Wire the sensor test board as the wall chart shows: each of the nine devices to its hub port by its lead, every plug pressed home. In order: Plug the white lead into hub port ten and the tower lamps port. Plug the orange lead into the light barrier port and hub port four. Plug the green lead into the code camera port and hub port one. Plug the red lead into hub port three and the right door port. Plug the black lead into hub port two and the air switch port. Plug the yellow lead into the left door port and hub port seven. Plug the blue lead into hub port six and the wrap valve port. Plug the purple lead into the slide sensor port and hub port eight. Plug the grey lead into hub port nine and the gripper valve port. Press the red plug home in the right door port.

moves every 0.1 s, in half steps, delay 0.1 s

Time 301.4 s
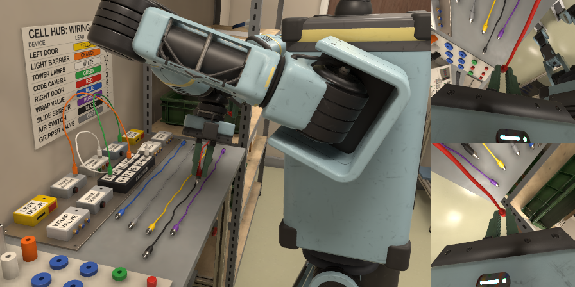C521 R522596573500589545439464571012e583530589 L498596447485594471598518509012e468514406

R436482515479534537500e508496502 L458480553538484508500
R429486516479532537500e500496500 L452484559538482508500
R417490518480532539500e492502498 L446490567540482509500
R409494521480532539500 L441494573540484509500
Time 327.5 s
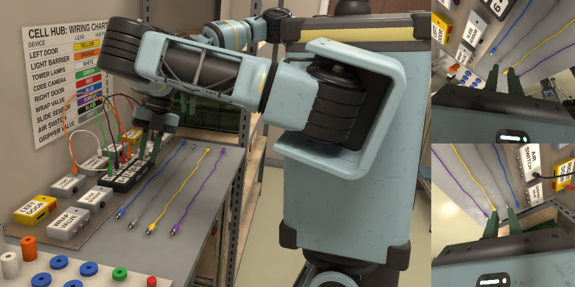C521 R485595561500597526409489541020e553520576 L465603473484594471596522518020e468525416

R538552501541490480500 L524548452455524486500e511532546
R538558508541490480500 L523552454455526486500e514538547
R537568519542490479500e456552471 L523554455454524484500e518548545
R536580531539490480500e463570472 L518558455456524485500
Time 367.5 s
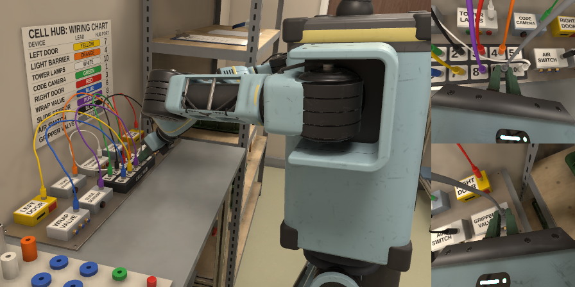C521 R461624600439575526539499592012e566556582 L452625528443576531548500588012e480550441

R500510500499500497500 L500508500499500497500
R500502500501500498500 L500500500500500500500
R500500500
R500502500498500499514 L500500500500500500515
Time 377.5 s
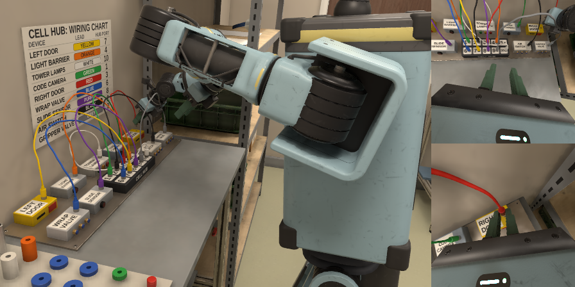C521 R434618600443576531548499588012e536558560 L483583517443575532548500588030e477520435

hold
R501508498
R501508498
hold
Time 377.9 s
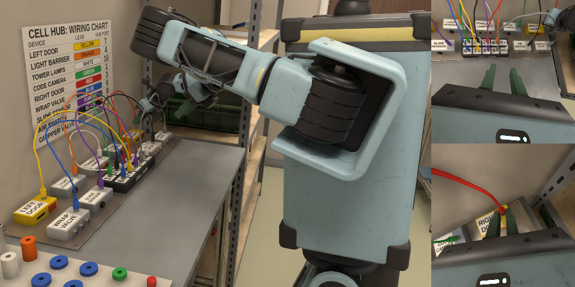C521 R434619600443576531548499588012e536558560 L483584517443576532548500588030e477520435

hold
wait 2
R500508500
R502514501
R502514501
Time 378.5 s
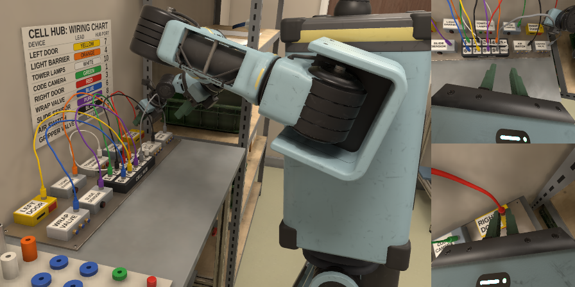C521 R434620600443576531548499588012e536559559 L483584517443576532548500588030e477520435

R499512502
R498512499
R501516498
R503520499
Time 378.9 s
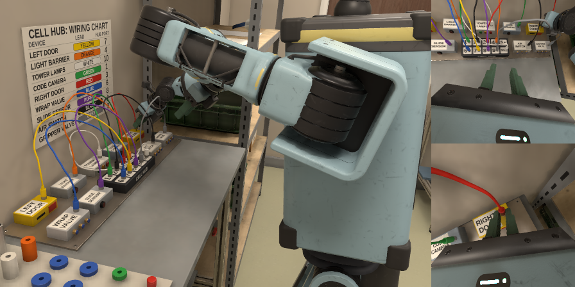C521 R434622600443576531548499588012e534560557 L483584517443576532548500588030e477520435

R503522499
R503526499
R503530499
R502528501
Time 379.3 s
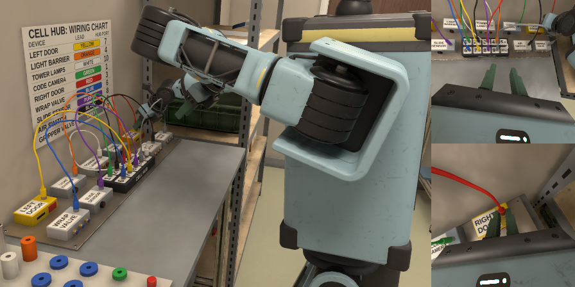C521 R434624600442575532548499588012e534561555 L483584517443576532548499588030e477520435

hold
hold
hold
R500512500499500497500
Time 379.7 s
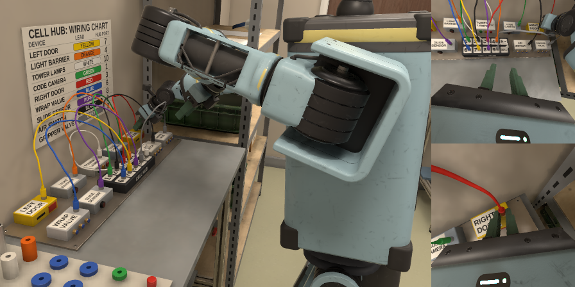C521 R434624600442575532548499588012e533562554 L483584517443576532548499588030e477520435

R500502500500500500500
hold
R500502500500500500515
R500502500500500500508
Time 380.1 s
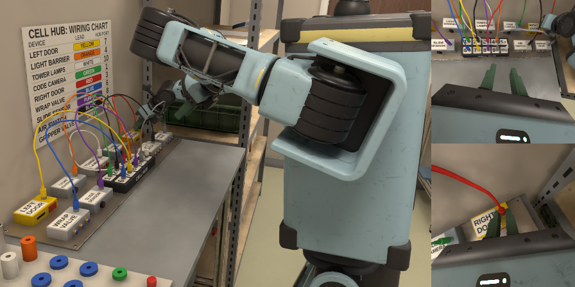C521 R434624600442575532548499588012e535562558 L483584517443576532548500588030e477520436

hold
hold
R504498497e502490505
R512480495e520476535
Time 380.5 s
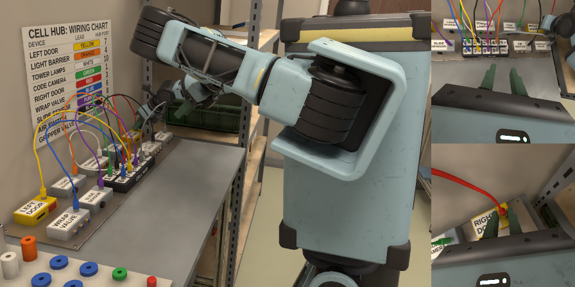C521 R434624600442575532548499588020e535562557 L483583517443576532548500588030e477520435

R521460490e539468560
R528436489
R529408488501500498510
R525386490
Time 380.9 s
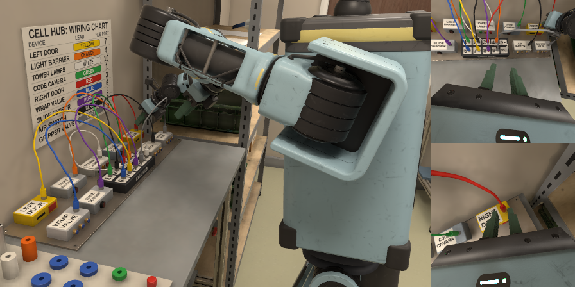C521 R437616598442575532548499588020e542555568 L483584517443576532548500588030e477520435

R525384490e537438539
R534390495e540440536
R547392497e551446537
R567412496e566458542
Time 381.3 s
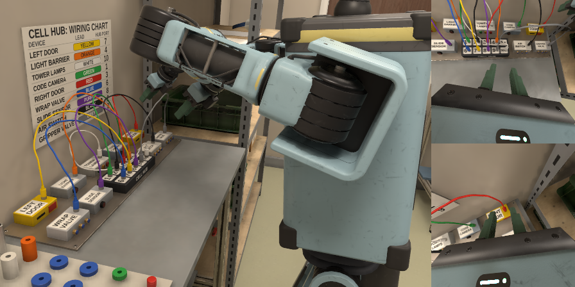C521 R444591596442575533548498588030e552542577 L483584517443576532548499588030e477520435

R590436494e587472546
R609470492e601486544
R615494491
R616520492
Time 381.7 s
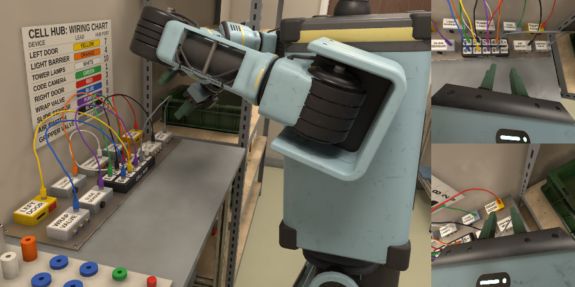C521 R462577594442575533548499588030e570535586 L483584517443576532548499588030e477520435

R616532492
R598528491
R575522493
R545514496
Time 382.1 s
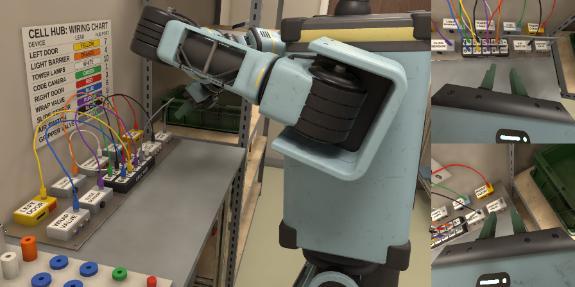C521 R486582592442575533548499588030e593537591 L483584517443576532548500588030e477520435

hold
hold
R498502499
hold
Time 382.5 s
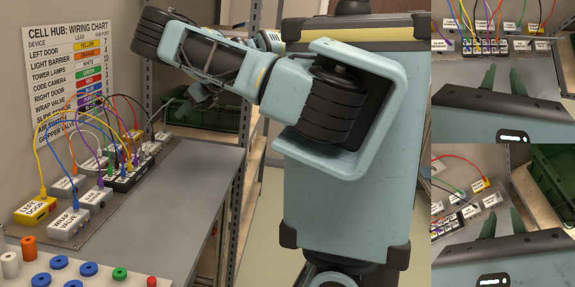C521 R492583591442575532548499588030e598538591 L483584517443576532548500588030e477520435

hold
R500496500
hold
hold
hold
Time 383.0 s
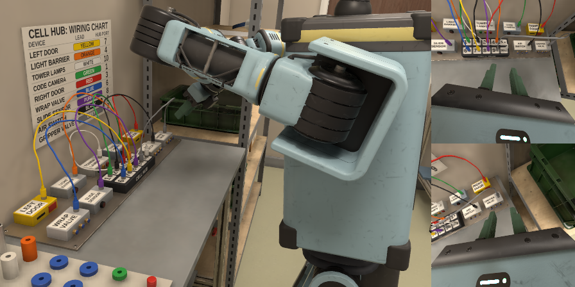C521 R492583591442575532548499588030e598538591 L483584517443576532548500588030e477520435

R470498501500500500494
R437498500e437494497
R409506499e411494491
R393514500
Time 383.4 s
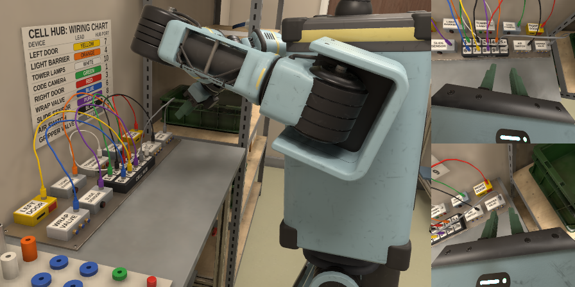C521 R486583591442575532548499588024e592537591 L483584517443576532548500588030e477520435

R390528500498500499500
R394544502
R401558506
R411570509500500500500e412530458
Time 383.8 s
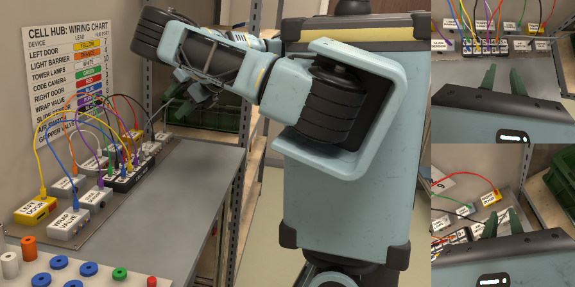C521 R463588592443576531548499588024e569540586 L483584517443576532548500588030e477520435

R422584512e419536452
R432588515e427544450
R450576515
R470558512
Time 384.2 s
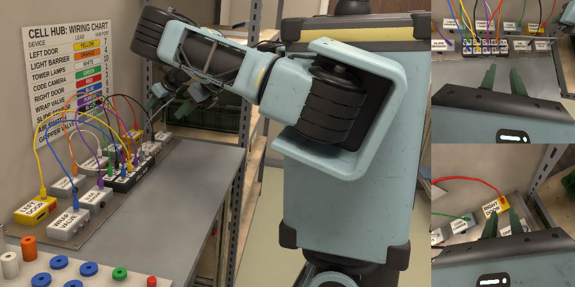C521 R445605595444576531548499588024e551547576 L483584517443576532548500588030e477520435

R485528508
hold
R500502500
hold
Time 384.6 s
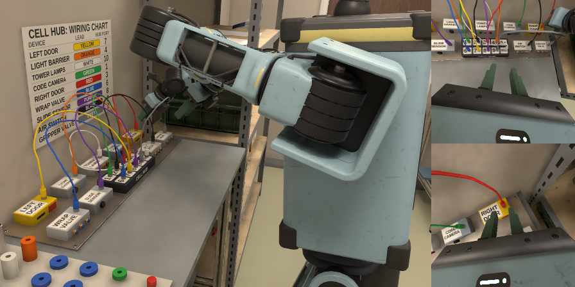C521 R440613596443576531548499588024e546552571 L483584517443576532548500588030e477520435

hold
hold
R489524508
R478546513
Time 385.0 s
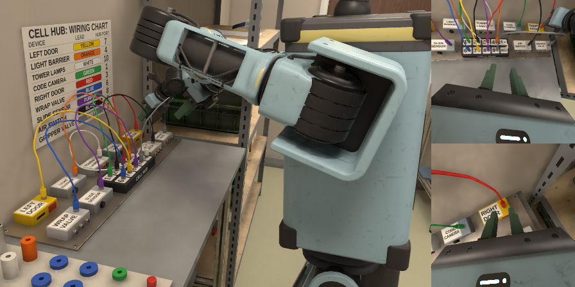C521 R441613596443576531548499588024e546552571 L483584517443576532548500588030e477520435

R474548512
R474532512
R482522509
R488520505
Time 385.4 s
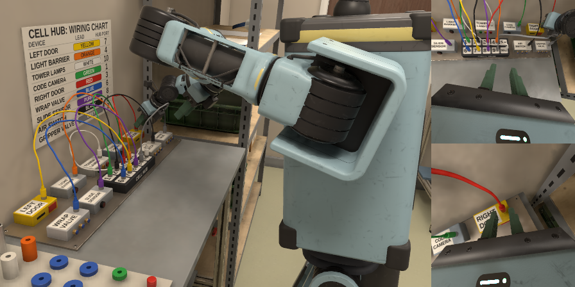C521 R435621599443576531548499588024e538558562 L482584517443576532548500588030e477520435

R494512504
hold
hold
R501500503500500500476
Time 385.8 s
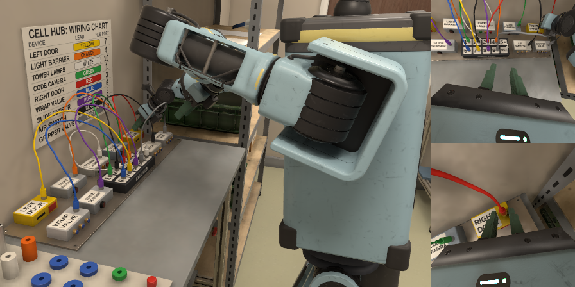C521 R434624600443576531548499588024e534560557 L483584517443576532548500588030e477520435

hold
hold
hold
hold
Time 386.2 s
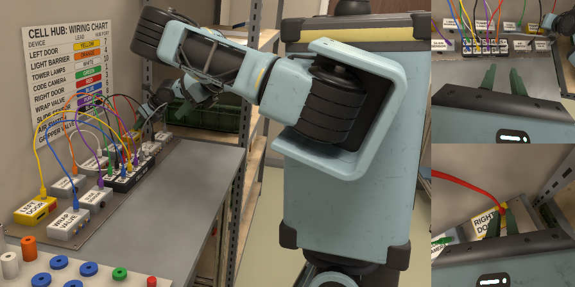C521 R434624600443576531548499588012e534560557 L483584517443576532548500588030e477520435

hold
R500504500501500503500
R503508499503500504500
R504512500504500506500
R505518498502500505500
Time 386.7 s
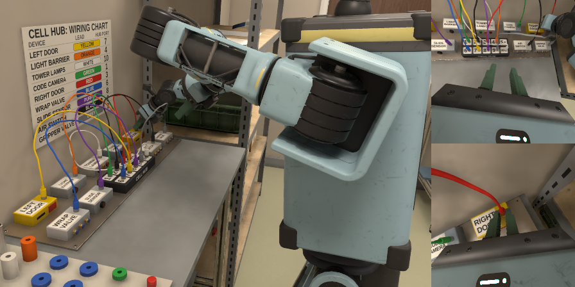C521 R434624600441574533548499588012e535560558 L483584517443576532548499588030e477520435

R507522499501500503500
R508524497
hold
hold
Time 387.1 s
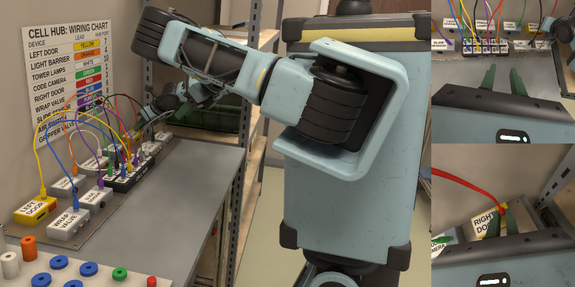C521 R434624600438571534547499588012e538561561 L483584517443576532548499588030e477520435

hold
hold
R507524499498500495500
hold
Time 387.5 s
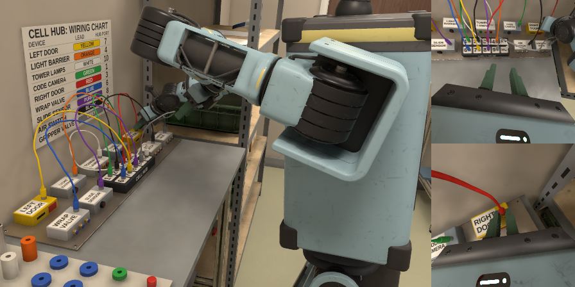C521 R434624600438571534547499588012e538561561 L483584517443576532548499588030e477521435

hold
hold
hold
hold
R503512499499502497500
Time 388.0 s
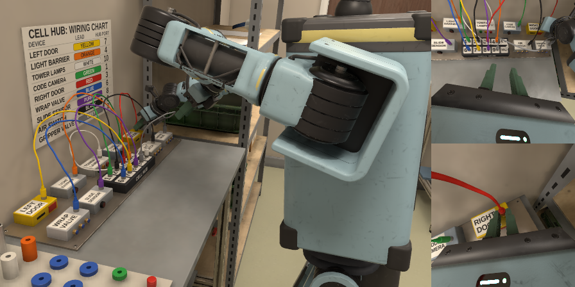C521 R434624600438570534547499588012e538561561 L483584517443576532548499588030e477520435

R500502500
R499500502498500499500
R499500502500500500515
R500502500502500501508
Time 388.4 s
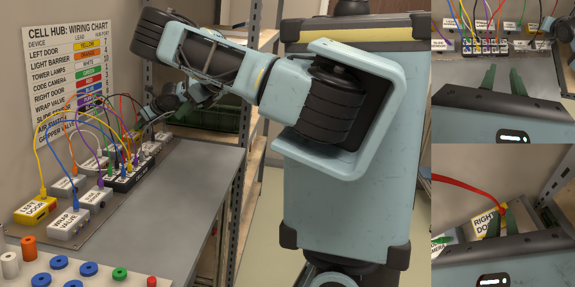C521 R434624600438571534548499588012e539561562 L483584517443576532548500588030e477520436

hold
hold
R503500499
R515478492e521476533
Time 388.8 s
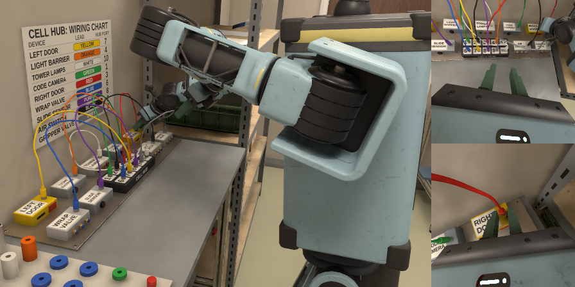C521 R434624600438571534548499588020e539561562 L483583517443576532548500588030e477520435

R532452485
R545426482499500497500
R554408478497500496510
R557398480496500496500
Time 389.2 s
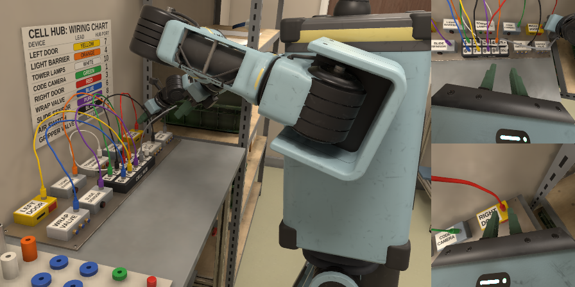C521 R440614597438571535548499588020e547553572 L483584517443576532548500588030e477520435

R564404481496500491500e560440546
R573412483496500491500e564444541
R587420488496500491500e574454540
R600438492496500494500e587468537
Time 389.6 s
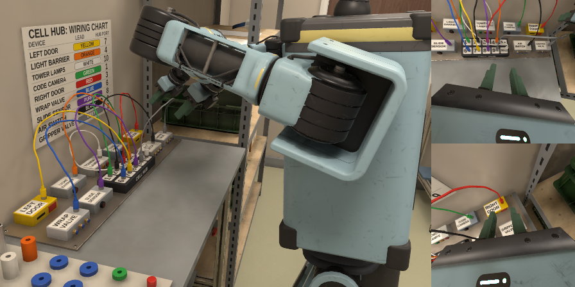C521 R454593593441574533548499588030e561541583 L483584517443576532548499588030e477520435

R607454496e597478533
R615474498e607488527
R613492499
R594500500
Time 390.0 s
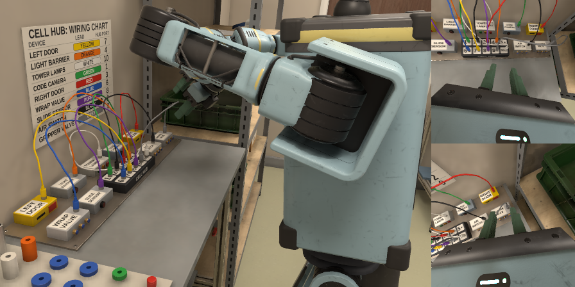C521 R477583591443576532548499588030e582536590 L483584517443576532548500588030e477520435

R567506500
R536504500
hold
hold
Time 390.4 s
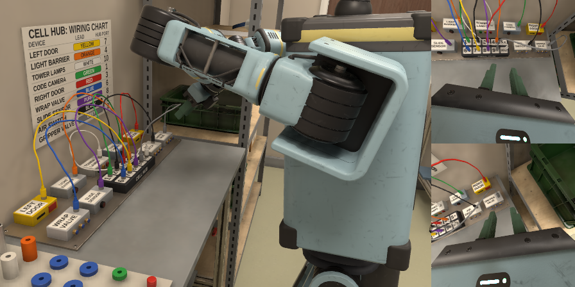C521 R492583591443576532548499588030e597537591 L483584517443576532548500588030e477520435

hold
R500502500
hold
hold
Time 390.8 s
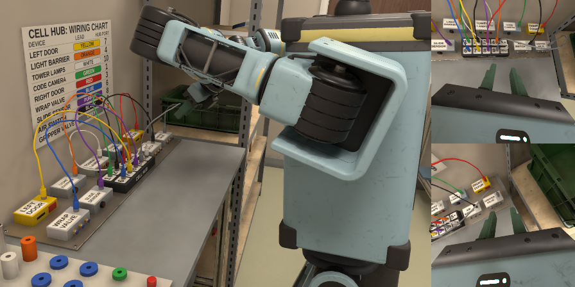C521 R492583590443576532548499588030e597537591 L483584517443576532548500588030e477520435

hold
hold
hold
hold
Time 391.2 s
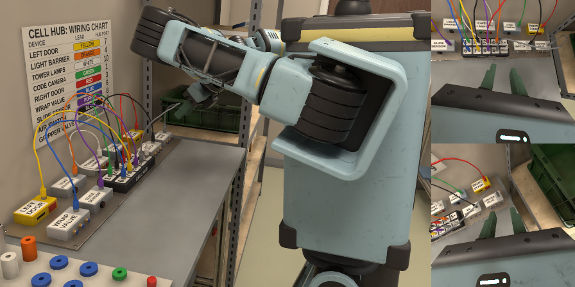C521 R492583590443576532548499588030e597537591 L483584517443576532548500588030e477520435

hold
hold
hold
hold
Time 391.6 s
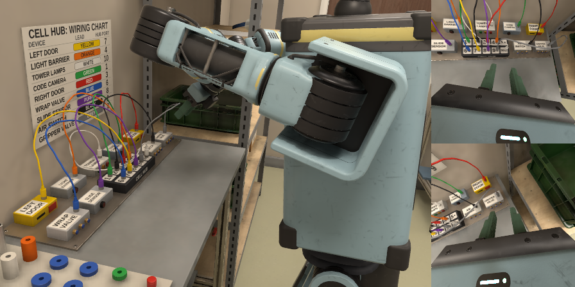C521 R492583591443576532548499588030e597537591 L483584517443576532548500588030e477520435

done
